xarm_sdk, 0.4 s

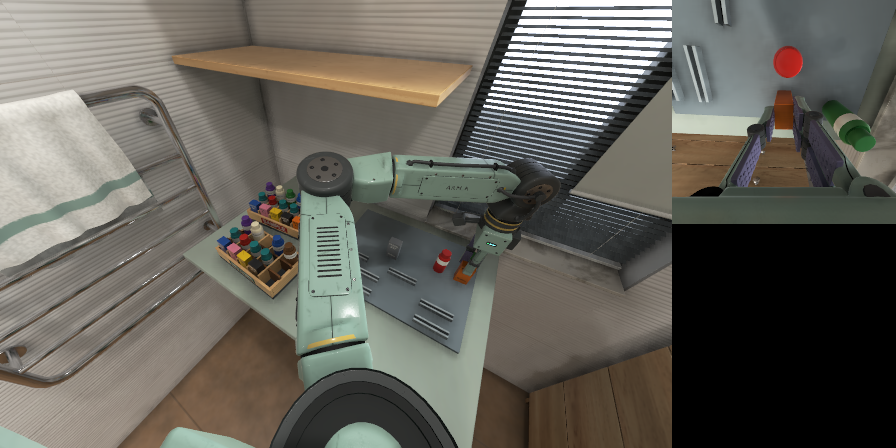R 657 -218 75, 0 0 -100, 97 -25 0, 22. Base. Camera 235 22 547, 70 19 -69, 26 -96 0
arm.set_servo_cartesian([656.6, -218.2, 75.4, -179.9, -0.1, 75.3])
arm.set_gripper_position(154)
base.move(0.0, 0.0, 0.0)

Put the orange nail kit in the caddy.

arm.set_servo_cartesian([652.8, -212.1, 99.7, -179.9, -0.1, 75.2])
arm.set_gripper_position(113)
base.move(-0.1, 0.2, 0.0)
